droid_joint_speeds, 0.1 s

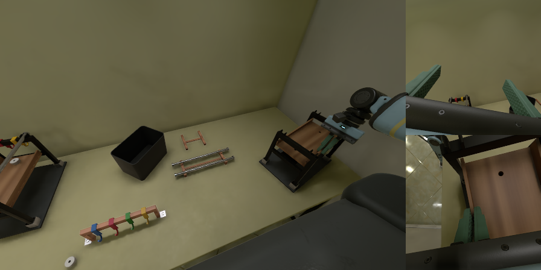R joints 52 79 -36 68 104 -93 61, 383 -600 167, -7 39 -92, 97 22 2, 5. L joints 92 111 -34 137 -108 36 27, 405 401 619, 99 -12 -7, -14 -92 -37, 110. Torso joints 458. Base. Head -20 44. Camera 159 -28 638, 68 -25 -70, -34 -94 0

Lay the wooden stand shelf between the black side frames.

[0.13, -0.13, 0.00, -0.24, -0.14, -0.11, -0.12, 1.00, 0.00, -0.01, 0.00, 0.00, -0.01, 0.01, 0.00, 0.00, 0.000, 0.000, 0.000, 0.00, 0.00, 0.00]
